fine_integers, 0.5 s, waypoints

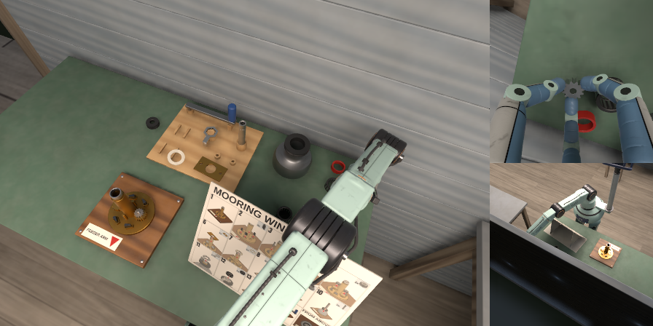R 676 -232 39, 6 -4 -100, 6 100 -4, 21, tips 0 -17 146, 19 11 146, -15 9 146. Base. Camera 144 -36 867, 48 18 -86, 40 -92 4
67594,-23165,3912,863,30755,-604,2119,0,-1722,14635,1872,1072,14619,-1470,854,14625,0,0,0

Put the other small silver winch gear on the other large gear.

66166,-20767,13869,2328,30763,-556,659,0,-1090,14365,1006,615,14293,-579,323,14185,-23,17,0
